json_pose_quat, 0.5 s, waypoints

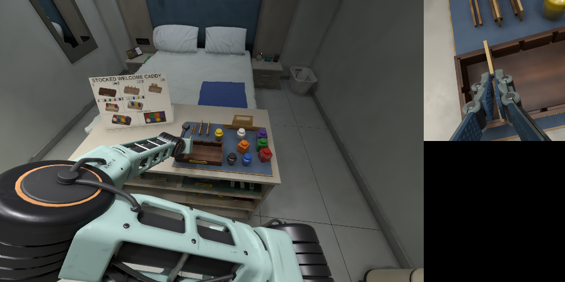R 464 321 864, 61 0 -79, 1 -100 0, 4. Base. Camera -3 144 1479, 64 8 -76, 12 -99 0
{"arm": {"position": [0.464, 0.321, 0.864], "rotation": [0.001, 0.947, 0.003, 0.321], "gripper": 0.004}, "base": [0.000, 0.000, 0.000]}

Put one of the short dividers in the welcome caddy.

{"arm": {"position": [0.463, 0.321, 0.852], "rotation": [0.001, 0.948, 0.003, 0.317], "gripper": 0.000}}
